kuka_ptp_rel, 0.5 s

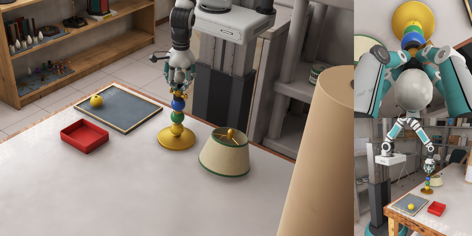R joints -19 25 115 0 40 -163, 512 154 246, 0 0 -100, -100 -2 0, 23, tips 0 -19 146, 19 -7 146, 11 16 147, -12 16 146, -18 -6 146. Torso joints 897. Base. Camera 1581 910 1005, -67 -48 -57, -60 80 4

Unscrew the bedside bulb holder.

PTP_REL {A1 0.07, A2 0.11, A3 -0.15, A4 -0.06, A5 0.06, A6 -1.14}
GRIP(30.9)
SET_thumb({thumb_x 0.0, thumb_y -20.9, thumb_z 8.8})
SET_index({index_x 27.1, index_y -7.4, index_z 13.7})
SET_middle({middle_x 14.6, middle_y 24.6, middle_z 13.5})
SET_ring({ring_x -17.7, ring_y 19.4, ring_z 12.7})
SET_little({little_x -24.6, little_y -9.5, little_z 12.9})
